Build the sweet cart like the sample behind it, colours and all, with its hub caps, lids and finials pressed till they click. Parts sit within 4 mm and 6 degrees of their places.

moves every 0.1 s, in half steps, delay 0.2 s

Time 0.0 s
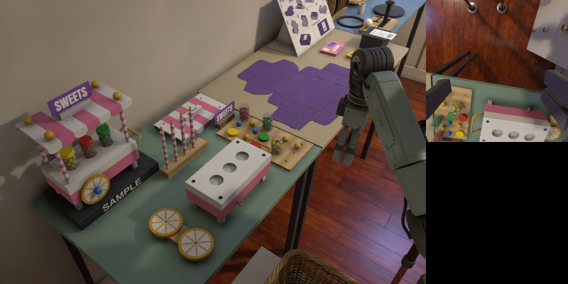C541 R583665428500600500452500412120e602648352

hold
R500494500
R500480500e500482500
R500468500e500466500
R500464500e501460498
R500472500e501470498
R500486500e500484500
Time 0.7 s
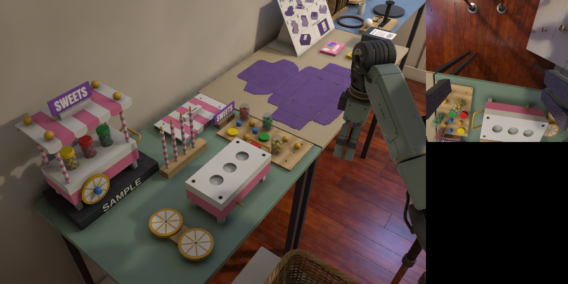C541 R583658428500600500452500412120e602642352

hold
hold
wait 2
B503498500
B512493500
B526486500
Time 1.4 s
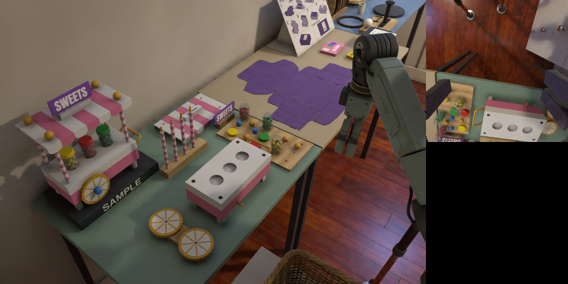C541 R583657428500600500452500412120e602640352

B538480499
B545475499
B547474499
B544476499
B536481500
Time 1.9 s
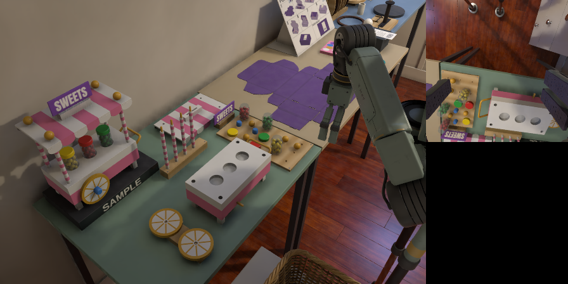C541 R573657445500600500452500413120e589640371

B524487500
hold
hold
hold
hold
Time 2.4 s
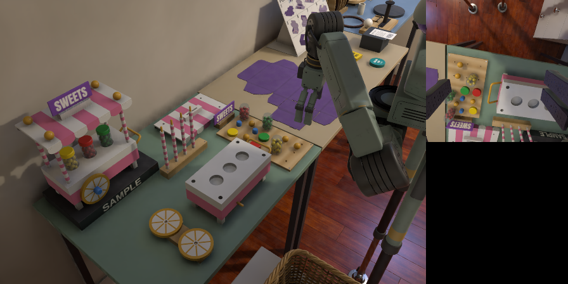C541 R564657459500600499451500413120e582640382

hold
hold
hold
R501504513504508498492e504494501
R503510530508518496500e505488504
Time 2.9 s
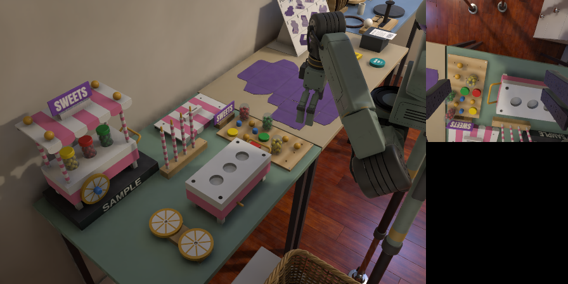C541 R565657458500600500451500413120e583640382

R509514553514534491500e472500514
R516516573519548487500e433522528
R528512592526560482500e407534544
R541502601531566478500e396538558
R550486595530568475500e398536569
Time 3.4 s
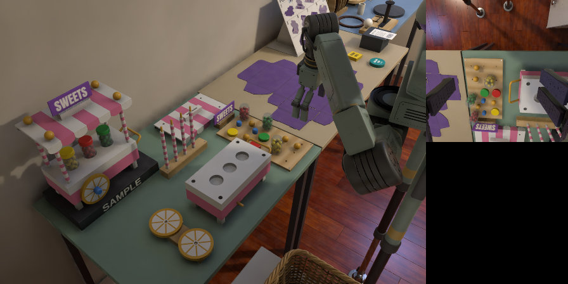C541 R567660472510599510428514432112e571642388

R556472587533568472500e399540585
R556458573532564469500e402550595
R557444558532560469500e418542596
R557426541532560469500e432536594
R550416524532556469500e445532593
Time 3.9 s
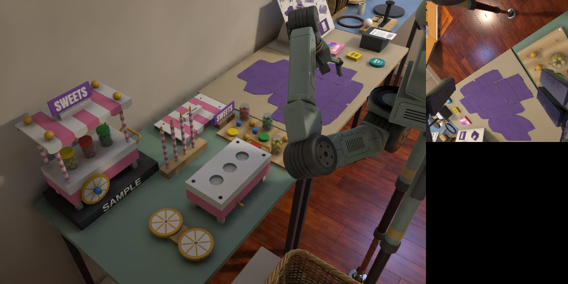C541 R581653495545587521412547494112e544653411

R541404508532554466500e445546611
R536396491532552466500e446556639
R524392473532550466500e461550632
R516388455530548465500e478532622
R507388436530548465500e489526625
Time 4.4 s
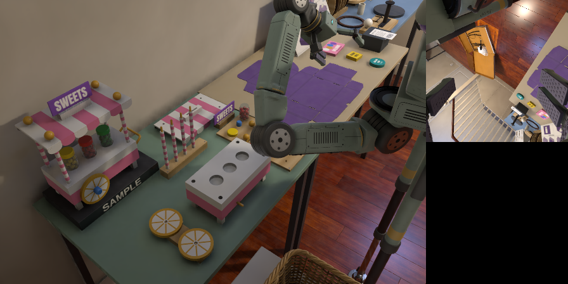C541 R593628498576563512440562551112e531663443

R496396423531548468500e499516618
R484400407531548468500e507506613
R476410396528544471500e513492595
R468422383528544476500e517480579
R462438379526544477500e519474566
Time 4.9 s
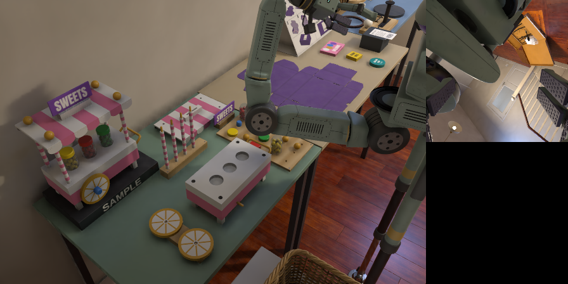C541 R592599478592537489489553584112e531665473

R455452378524544480500e519472553
R449462372525544483500e519464546
R444478369524544488500
R440492371521542491500
R435504374522542494500e516460519
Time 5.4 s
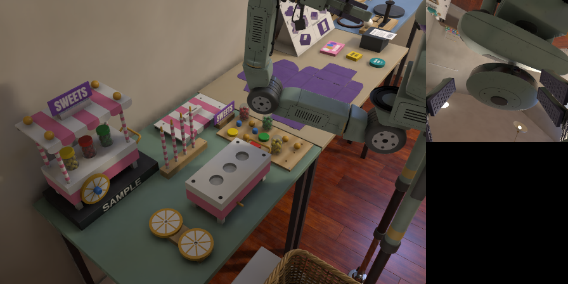C541 R580585445588527460532529590112e536656486

R433516375522542496500e519458521
R429530382522540501500e515462511
R428542388524538505500e508470496
R421554391524538508500e505472489
R422562399523538512500e505474489
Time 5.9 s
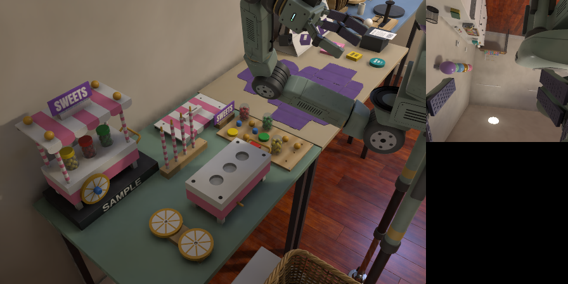C541 R562589413569535437564509576112e539647488

R420572410524536515500
R418580419524532518500
R417588427526530522500
R417592437527528524500e503478482
R418598450529526528500e495494476
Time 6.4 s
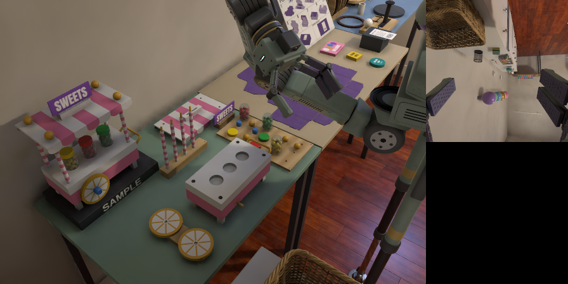C541 R539608389542557430585503553112e540640484

R415604461531522529500e495494476
R415608471534518532500e498488479
R420608481534516535500e500486480
R419612493539512538500
R422612503539506538500
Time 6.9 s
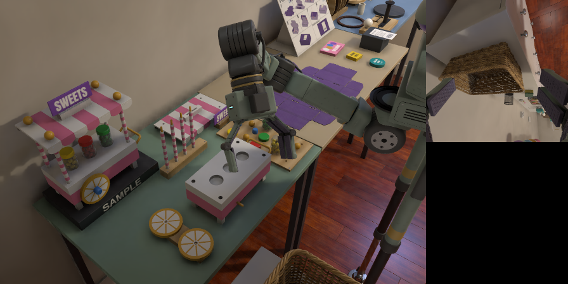C541 R513639378506584447592516536112e539638479

R422614513542500540500
R426614523547496541500e495500479
R431614531552490540500e486522475
R436614538555482540500e485524477
R445608539556476538500
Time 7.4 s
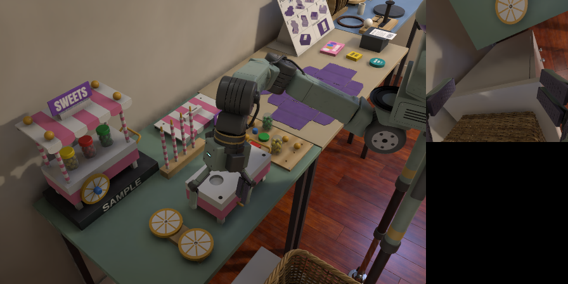C541 R494666382476595479585531543112e538639474

R455606542559470535500
R466610540564462531500
R479606536562458527500
R492602531556458521500
R504590522545462513500
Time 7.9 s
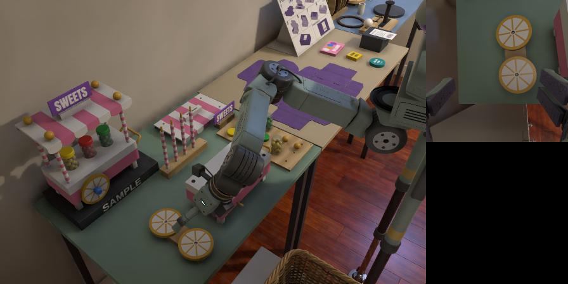C541 R481696394447583517559522578112e536642470

R506568512530474507500
R506542505516488502500
R504520501506494499500
hold
R500500500500500500500
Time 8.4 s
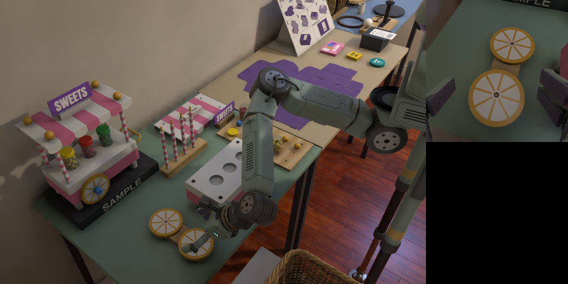C541 R481714398434571526537500593112e535645468

hold
R501502498
R501510498
R501520496
R500532497
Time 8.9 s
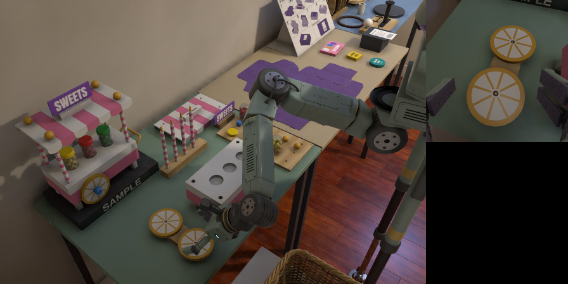C541 R481715398434571526536500593112e534645468

R498540499
R500534500
R500524500500502500460
R500512500500500500460
R500506500500500500460
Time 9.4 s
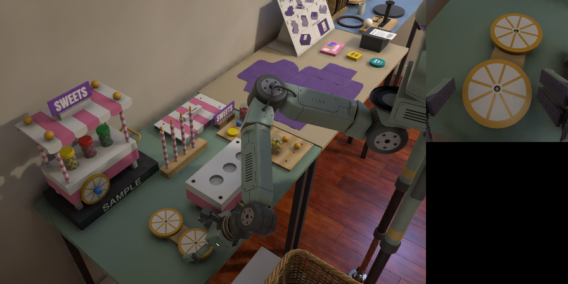C541 R481723398434571526536500593112e533650466

R502502501500500500460
R500500500500500500460
R500500500500500500490
R500500500500500500490
R500502500500500500490
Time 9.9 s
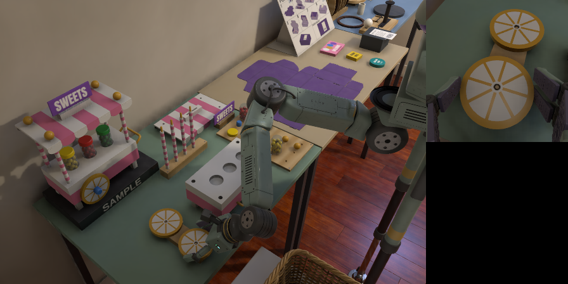C541 R481724398434571526537500593098e533651466

hold
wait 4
R500486500
R500470500501498498500
R501456496511488495500
R503450490525474489500
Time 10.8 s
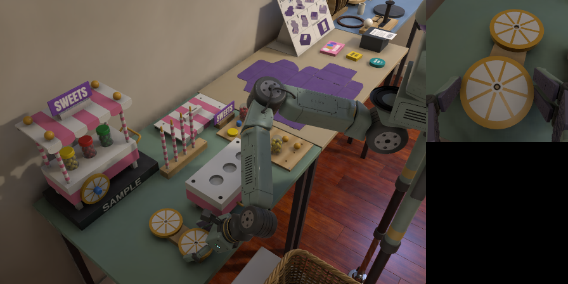C541 R481722397434571526536500593098e533649466

R513452485543458482500e504482488
R523458485556446477500e502488487
R536466491562440473500e503490490
R548470498564438470500e507478493
R560474509564438470500e514464495
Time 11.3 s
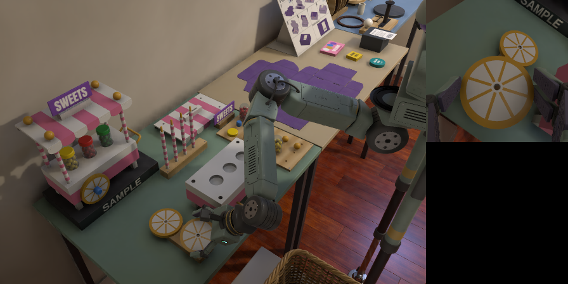C541 R486710394436571529493457590098e535643464

R564480517562440468500e510476503
R567490526562440466500e505492511
R570498533563440464500e508486513
R566506538562440466500
R564514541561440463500
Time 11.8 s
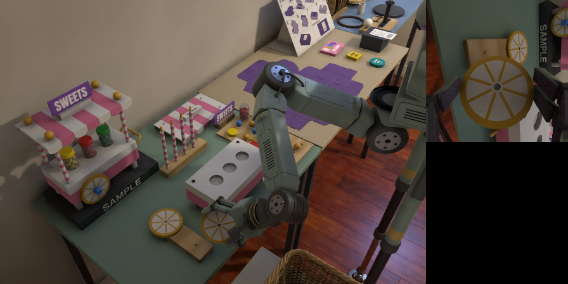C541 R502705399439571534440430539098e537637466

R557524544560442462500
R552532545559440459500
R545538547559440459500e494516518
R536542549556442459500e486534522
R522542545550448462500e492524519
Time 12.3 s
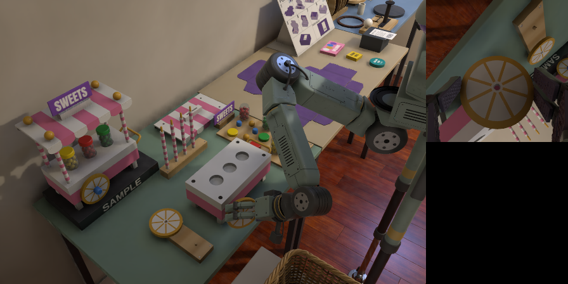C541 R518711410442571540419456461098e539634469

R511538540542456469500
R499526532527472480500
R492512521513486489500
R492504511
hold
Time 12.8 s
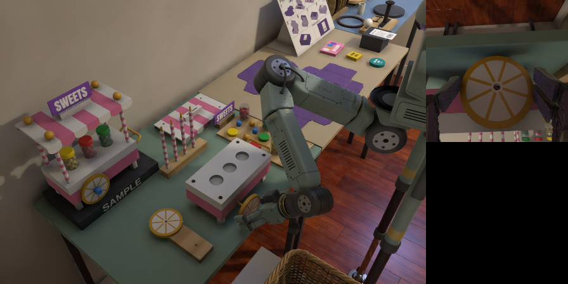C541 R521720421445571545436499423098e538637474

hold
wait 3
R501498498
hold
hold
hold
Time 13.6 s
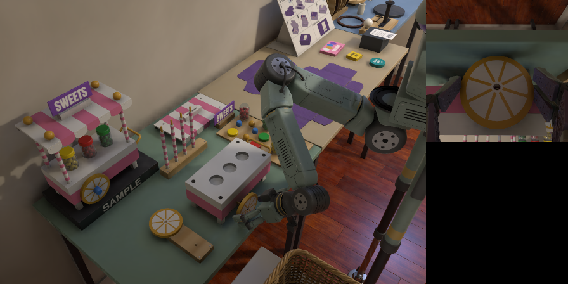C541 R521720422445571545437500422098e539637474

R496500502
R494500505
R493500507
R491500509
R490500507
R490500507
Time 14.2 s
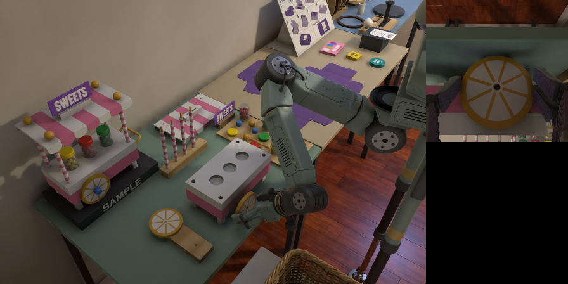C541 R519720423445571545437500422098e539637476

R490500507
R491500509
R491500509
R493500507
R495500504
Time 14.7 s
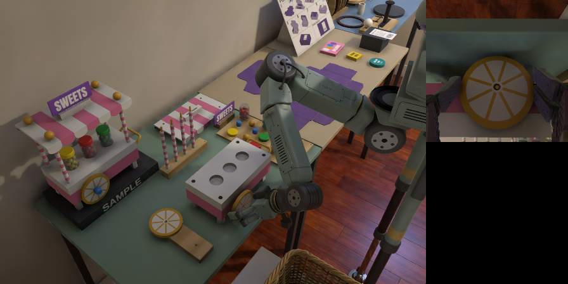C541 R517720425445571545437500422098e540637478

hold
hold
R500500500500500500514
hold
hold
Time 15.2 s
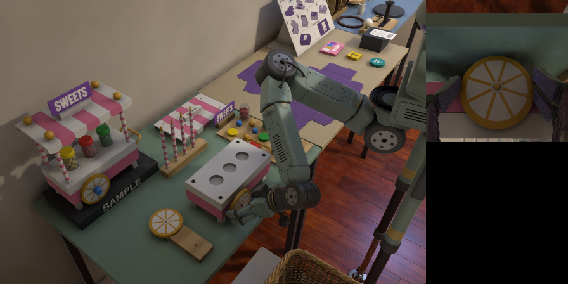C541 R516720426445571545437500422098e540637479

hold
R501498498
R507490493
R518476486
R528458481500500497500
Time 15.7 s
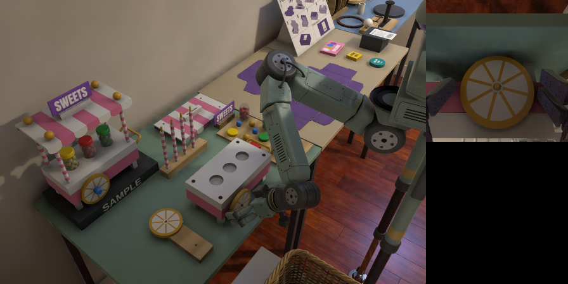C541 R516720425445571545437500423112e540636478

R537444483495500494500e513480509
R536434504487500483500e518506564
R531430535480500473500e533518615
R523440574473500466500e562526656
R519452600468500462460e588544675
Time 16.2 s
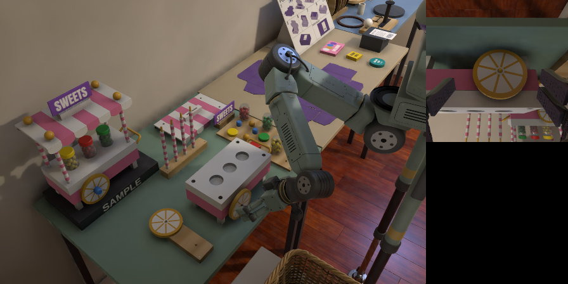C541 R525706423451578539437500422112e545635490

R516468615468502462460e602564663
R513480618471502465460e616552636
R513488623473500466460e626544613
R514492621475500467460e621532585
R513498623476502468460e615526566
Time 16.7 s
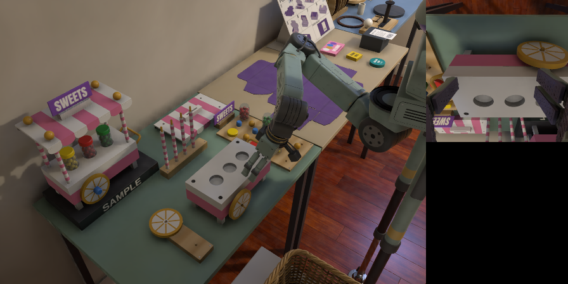C541 R529696452481597514437500422098e574648530

R511504621478502469460e606506545
R509508620478500472460e591498528
R509510620480500473468e573494518
R508516622480500473500e555488510
R506520618480500473500e529492504
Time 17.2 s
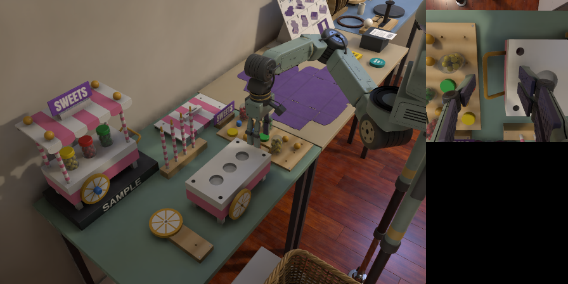C541 R533696485510599491437499422052e601651542

R503528618482500474500e510492500
R500538613482500474500e491492496
R496548594485500479500e476500495
R495558575488498482500e466510495
R495552541e474504496
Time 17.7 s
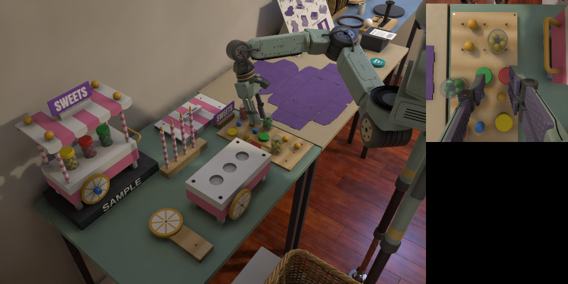C541 R534704516533590472437499423034e602650542

R498540513500500497500e487500498
R498520499
R498508499
hold
hold
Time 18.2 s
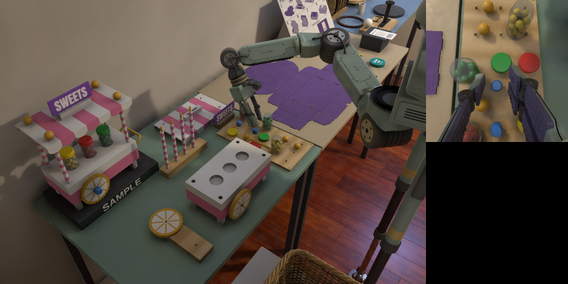C541 R533714524539586468437499423034e599651542

R500508500503498500500
R499518502
R500532500
R500540500
R500536500
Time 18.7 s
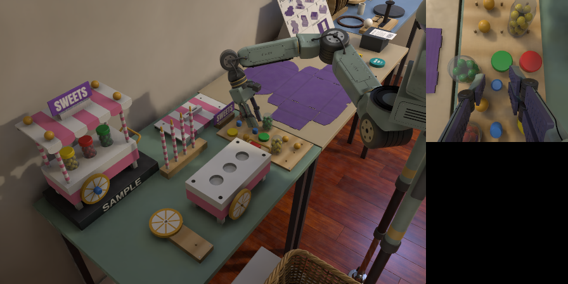C541 R533717524539587469437501422034e598653542

R500526500502500501466
R498512499
R500506500
hold
hold
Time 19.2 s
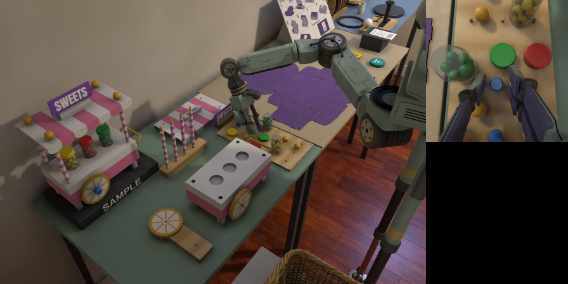C541 R533724524539587470437501422027e598656543

R500500500
hold
hold
hold
R500484500
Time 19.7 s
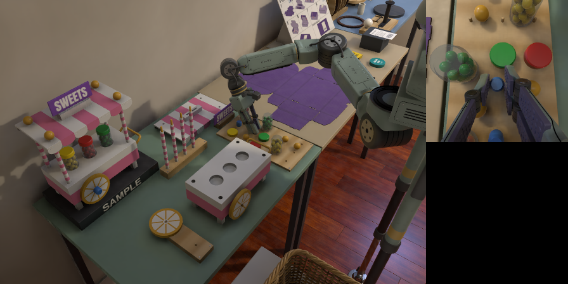C541 R533724524539587470437501422021e598656543

R498466496
R490446473504500505500
R483432448507500510500
R481426424513500517500e507440483
R482428406515500521500e511438481
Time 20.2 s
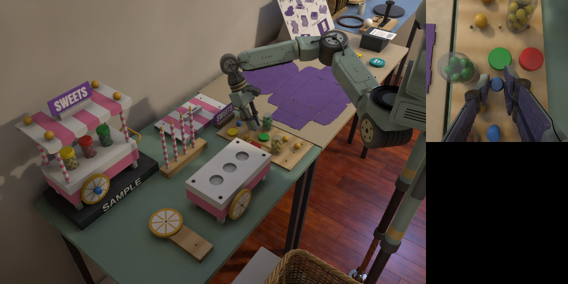C541 R531715520537589472437501422021e599649542

R487436395518500523500e507464487
R492442388520500524500e498492496
R499452386520502527500e488498496
R504460382522500528500e475498494
R511470379522500531500e458498487
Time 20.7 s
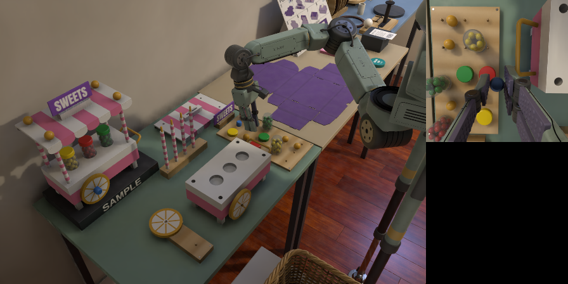C541 R528697493517598489437501422021e599640538

R516480378524500532500e443490476
R520490376525500533500e421484463
R521500379527500534500e398482443
R522514380529500535500e379474415
R523524383529500538500e383444378
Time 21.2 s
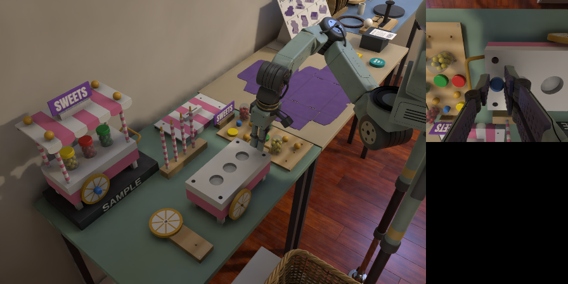C541 R532691459486598513437501422021e580636529

R515534400527500537500e405426358
R509540420525500533500e419442353
R503546428524500532500e411484347
R492554433524500532500e399538346
R481564437525500533500e408562340
